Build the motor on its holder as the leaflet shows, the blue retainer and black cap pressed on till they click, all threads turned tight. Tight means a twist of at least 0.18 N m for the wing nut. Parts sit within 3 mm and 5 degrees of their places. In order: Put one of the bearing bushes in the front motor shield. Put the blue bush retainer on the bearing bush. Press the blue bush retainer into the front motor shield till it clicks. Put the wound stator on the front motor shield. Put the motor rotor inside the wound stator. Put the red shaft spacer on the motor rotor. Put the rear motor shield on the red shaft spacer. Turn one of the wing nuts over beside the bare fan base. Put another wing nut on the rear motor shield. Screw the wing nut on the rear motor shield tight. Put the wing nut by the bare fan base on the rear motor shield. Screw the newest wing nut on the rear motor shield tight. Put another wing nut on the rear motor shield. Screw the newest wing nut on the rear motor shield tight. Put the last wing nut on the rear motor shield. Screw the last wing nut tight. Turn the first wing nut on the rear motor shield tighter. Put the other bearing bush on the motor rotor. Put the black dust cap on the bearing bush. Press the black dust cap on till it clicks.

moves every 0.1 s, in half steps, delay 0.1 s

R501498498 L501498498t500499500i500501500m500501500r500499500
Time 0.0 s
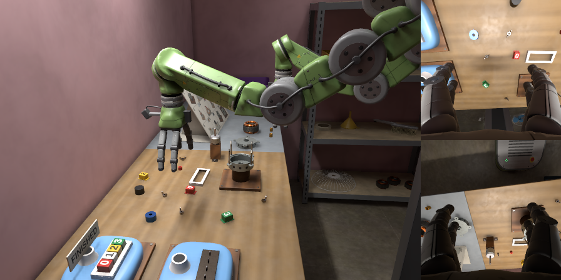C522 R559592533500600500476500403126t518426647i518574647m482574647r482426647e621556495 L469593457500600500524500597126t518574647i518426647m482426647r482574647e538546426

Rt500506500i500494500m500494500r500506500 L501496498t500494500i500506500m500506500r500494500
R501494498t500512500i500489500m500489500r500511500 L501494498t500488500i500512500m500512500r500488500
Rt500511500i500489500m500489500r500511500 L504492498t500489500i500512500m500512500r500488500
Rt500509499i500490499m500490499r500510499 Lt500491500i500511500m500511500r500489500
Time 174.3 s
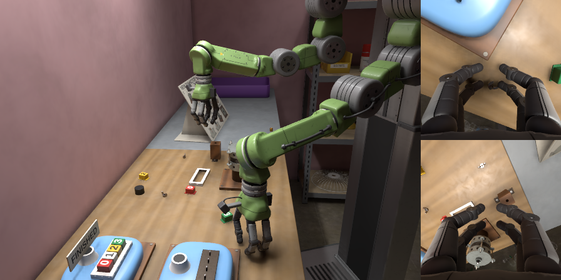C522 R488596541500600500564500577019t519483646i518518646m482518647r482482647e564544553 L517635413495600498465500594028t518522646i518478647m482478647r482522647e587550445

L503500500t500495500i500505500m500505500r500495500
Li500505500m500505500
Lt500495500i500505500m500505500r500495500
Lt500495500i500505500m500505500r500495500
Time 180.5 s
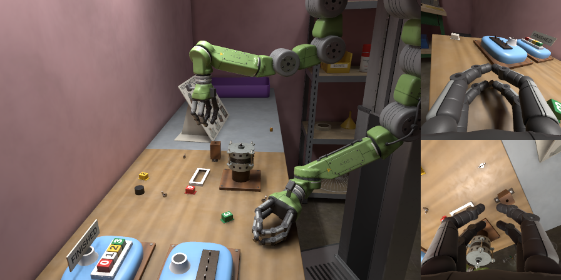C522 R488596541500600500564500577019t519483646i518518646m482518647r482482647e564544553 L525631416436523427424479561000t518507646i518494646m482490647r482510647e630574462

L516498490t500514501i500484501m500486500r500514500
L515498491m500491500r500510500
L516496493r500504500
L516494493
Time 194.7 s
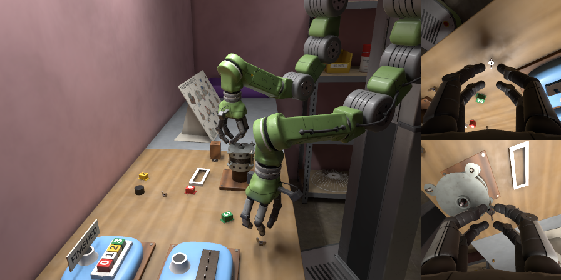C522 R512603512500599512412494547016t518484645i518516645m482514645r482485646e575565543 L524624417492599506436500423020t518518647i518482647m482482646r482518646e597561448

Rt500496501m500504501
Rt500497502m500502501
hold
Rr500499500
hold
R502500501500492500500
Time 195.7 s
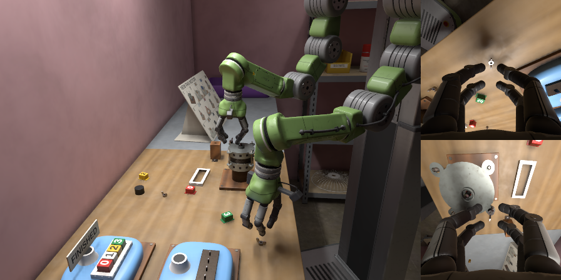C522 R511602511495599511400495504028t518477647i518522646m482521647r482479646e576565543 L523624416492599506436500423020t518518647i518482647m482482646r482518646e597561448

R496498502500378500500t500501500
R496498499501378498500t500502499
R497498497501378498500
R498500499501378498500
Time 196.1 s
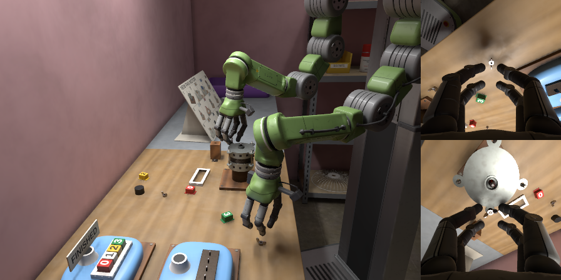C522 R510602511489599505426495433028t518478647i518522646m482521647r482479646e579565546 L524624417492599506436500423020t518518647i518482647m482482646r482518646e597561448

R500500497500378500500
R500498497500378500500
R503498497502378501500
R504500498502378501500
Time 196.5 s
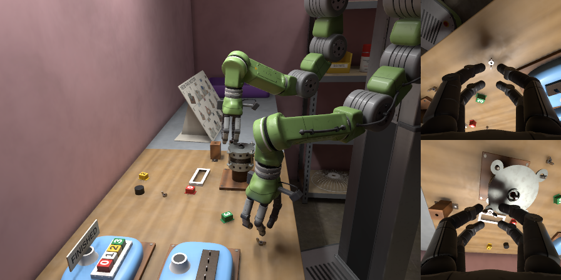C522 R509602510490599495515496401027t518479646i518522646m482521647r482479646e581564548 L524624417492599506436500423020t518518647i518482647m482482646r482518646e597561448

R504500498502378501500
R504498498502378501500
R504498498502378501500
R507498498500378500500
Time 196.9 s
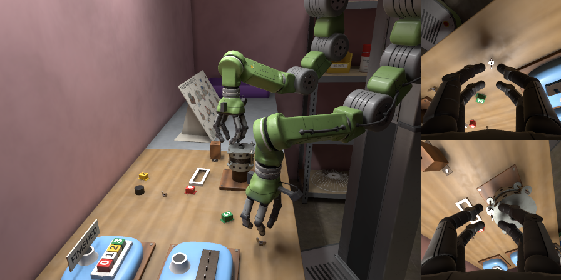C522 R510602509496599490580497439027t518479646i518522646m482521647r482479646e580561548 L524624417492599506436500423020t518518647i518482647m482482646r482518646e597561448

R507500501499376502500
R507500501500376503500
R506498502500376503500
R506498502499378502500
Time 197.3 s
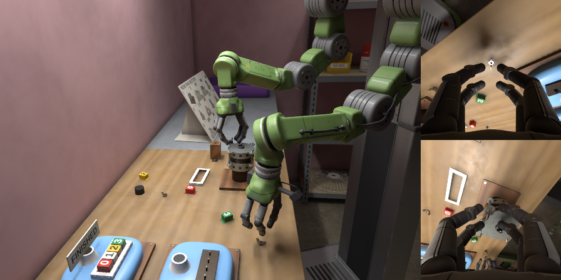C522 R511602509504599490597498523027t518479646i518522646m482521647r482479646e577556547 L523624417492599506436500423020t518518647i518482647m482482646r482518646e597561448

R506498505499378502500
R505498507499378502500
R503498505497376500500
R503500505497376500500
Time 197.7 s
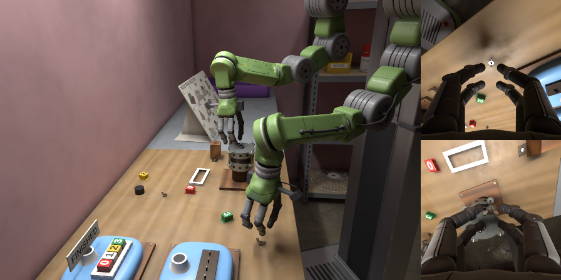C522 R512602510510599497534499594027t518479646i518522646m482521647r482479646e575550546 L524624417492599506436500423020t518518647i518482647m482482646r482518646e597561448

R502498507499376502500
R502498507500378500500t500502500i500498500m500497500r500502500
R502498507500378500500t500504500i500496500m500495500r500504500
R501500508500386500500t500504500i500496500m500495500
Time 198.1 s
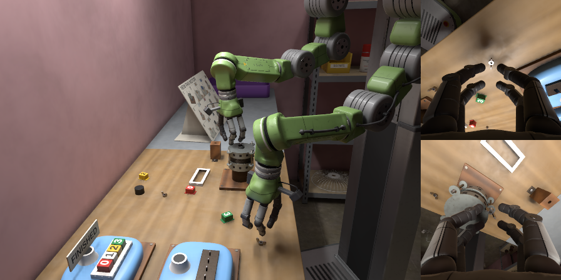C522 R512602511509599506448500586025t518480646i518521646m482520647r482480646e574544544 L524624417492599506436500423020t518518647i518482647m482482646r482518646e597561448

R501500506500426500500t500504500i500496500m500495500r500504500
Rt500504500i500496500m500495500r500504500
R502498501t500504500i500496500m500495500r500504500
Rt500504500i500496500m500495500r500504500
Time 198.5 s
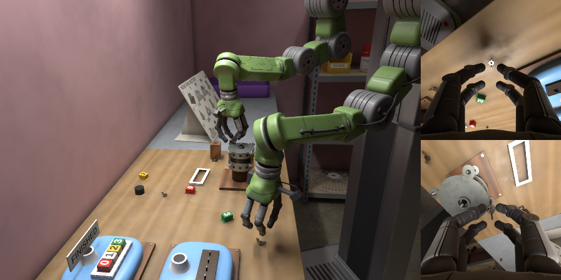C522 R512602512506599509417500555015t518485646i518516646m482514647r482485646e576542544 L524624417492599506436500423020t518518647i518482647m482482646r482518646e597561448

R502498501500500500500t500504500i500496500m500495500r500504500
Rt500504500i500496500m500494500r500504500
Rt500504500i500496500m500494500r500504500
Rt500504500i500495500r500504500
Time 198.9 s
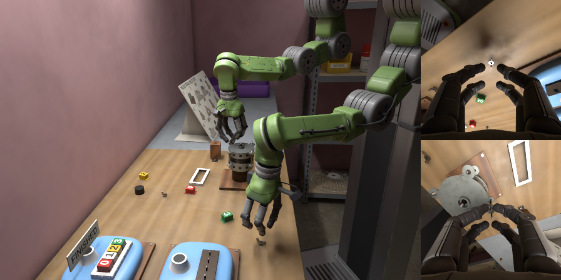C522 R512602512506599509417500555006t518490646i518511646m482508647r482489646e576542544 L524624417492599506436500423020t518518647i518482647m482482646r482518646e597561448

R504500501499532502500t500499500i500495500r500505500
R506500499499578502500i500495500r500505500
R504500498500612500500t500511495i500486493m500484492r500514493
R504500495500622500500t500531482i500465475m500461471r500537473
